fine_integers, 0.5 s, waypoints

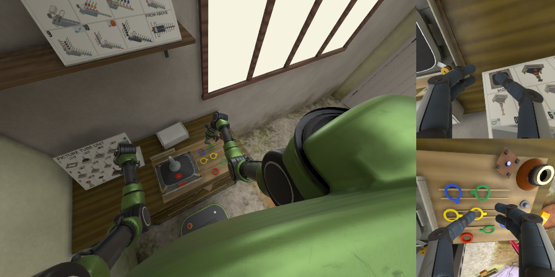R 547 -283 939, 1 -10 -100, 14 -99 10, 34, tips 0 -26 146, 12 24 147, -12 25 147. L 585 272 961, 0 0 -100, 33 95 0, 34, tips 0 26 146, 12 -25 147, -12 -25 146. Base. Camera 96 -30 1820, 47 -23 -85, -43 -90 0
54692,-28276,93948,30377,2096,124,3379,0,-2620,14565,1151,2446,14670,-1152,2491,14677,58491,27236,96052,5176,30973,-74,3430,0,2620,14559,1151,-2535,14680,-1152,-2504,14612,0,0,0

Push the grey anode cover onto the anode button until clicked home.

52301,-44485,95479,31258,-2958,59,3362,0,-2686,14570,1152,2435,14676,-1151,2480,14625,58511,27154,96067,5298,30944,41,3453,0,2676,14554,1152,-2570,14660,-1152,-2460,14603,-5,-3,-3
